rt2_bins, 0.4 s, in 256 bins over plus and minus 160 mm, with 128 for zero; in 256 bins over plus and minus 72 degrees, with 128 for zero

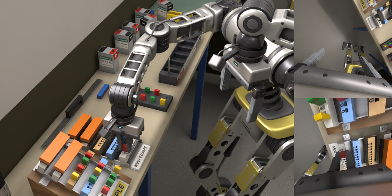R 521 67 929, 0 0 -100, 77 -63 0, 17. L 298 272 1221, 0 0 -100, 0 -100 0, 110. Base. Camera 688 782 1735, -24 -73 -64, -95 32 0

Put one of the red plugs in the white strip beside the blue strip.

0 128 128 129 128 128 128 181 128 128 128 128 128 128 0 128 128 128
